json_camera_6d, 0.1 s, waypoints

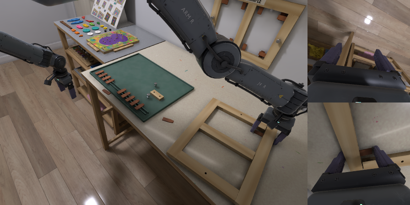R 466 135 737, -6 72 69, -77 -48 43, 84. L -502 -59 1028, -6 72 69, -81 -44 38, 94. Base. Camera 1395, 6 -72 -69
{"right": {"position": [0.466, 0.135, 0.737], "rotation": [-0.638, 0.507, -0.580, -0.768, -0.479, 0.426], "gripper": 0.084}, "left": {"position": [-0.502, -0.059, 1.028], "rotation": [-0.578, 0.543, -0.609, -0.814, -0.437, 0.383], "gripper": 0.094}, "base": [0.000, 0.000, 0.000]}

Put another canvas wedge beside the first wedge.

{"right": {"position": [0.460, 0.107, 0.722], "rotation": [-0.646, 0.499, -0.577, -0.760, -0.485, 0.432], "gripper": 0.084}, "left": {"position": [-0.502, -0.058, 1.028], "rotation": [-0.578, 0.543, -0.609, -0.814, -0.437, 0.383], "gripper": 0.094}, "base": [0.001, 0.000, 0.000]}
